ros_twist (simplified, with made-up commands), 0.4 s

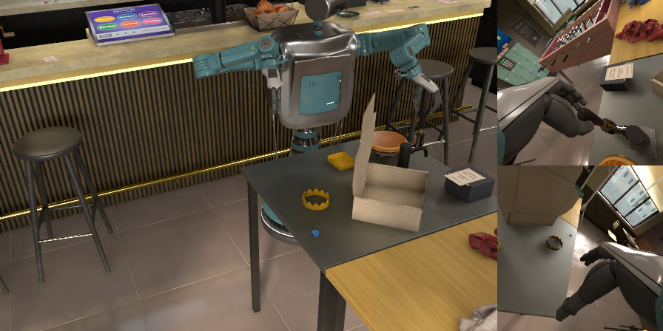R 426 -330 271, 0 0 -100, 97 -26 0, 96, tips 15 -12 123, 21 106 124, 4 106 125. L 634 188 250, 0 1 -100, -63 -78 -1, 34, tips 15 -22 124, 24 -71 126, 7 -71 126. Base. Camera 2015 -948 997, -82 26 -50, 32 95 -3

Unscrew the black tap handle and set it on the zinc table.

right_twist: {linear: {x: 0.000, y: 0.000, z: 0.000}, angular: {x: 0.00, y: 0.00, z: 0.00}}
right_gripper: {position: 0.096}
right_thumb: {thumb_x: 0.000, thumb_y: 0.000, thumb_z: 0.000}
right_index: {index_x: 0.000, index_y: 0.000, index_z: 0.000}
right_middle: {middle_x: 0.000, middle_y: 0.000, middle_z: 0.000}
left_twist: {linear: {x: -0.003, y: 0.002, z: -0.002}, angular: {x: 0.00, y: 0.02, z: -1.75}}
left_gripper: {position: 0.034}
left_thumb: {thumb_x: 0.000, thumb_y: 0.000, thumb_z: 0.000}
left_index: {index_x: 0.000, index_y: 0.000, index_z: 0.000}
left_middle: {middle_x: 0.000, middle_y: 0.000, middle_z: 0.000}
cmd_vel: {linear: {x: 0.000, y: 0.000}, angular: {z: 0.000}}
